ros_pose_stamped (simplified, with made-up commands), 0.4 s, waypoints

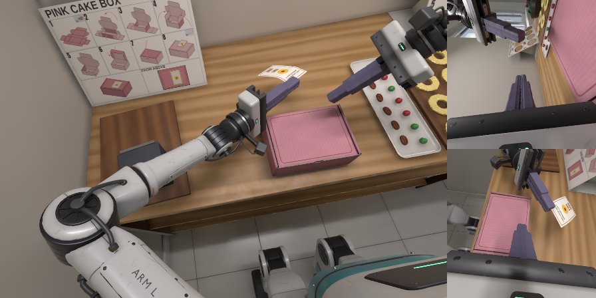R 498 -44 166, 2 63 -78, 100 -2 1, 0. L 566 37 157, 50 -87 -3, -15 -6 -99, 0. Base. Camera 209 248 627, 41 0 -91, -17 -98 -8
right_pose: {position: {x: 0.4978, y: -0.0440, z: 0.1659}, orientation: {x: -0.673, y: -0.659, z: -0.242, w: 0.232}}
right_gripper: {position: 0.0000}
left_pose: {position: {x: 0.5662, y: 0.0373, z: 0.1574}, orientation: {x: -0.239, y: 0.675, z: -0.687, w: 0.124}}
left_gripper: {position: 0.0000}
base: {forward: 0.0000, left: 0.0000, turn_left: 0.000}

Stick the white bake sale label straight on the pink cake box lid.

right_pose: {position: {x: 0.4979, y: -0.0439, z: 0.1658}, orientation: {x: -0.673, y: -0.659, z: -0.242, w: 0.232}}
left_pose: {position: {x: 0.4605, y: 0.0158, z: 0.1576}, orientation: {x: -0.078, y: 0.701, z: -0.707, w: -0.043}}
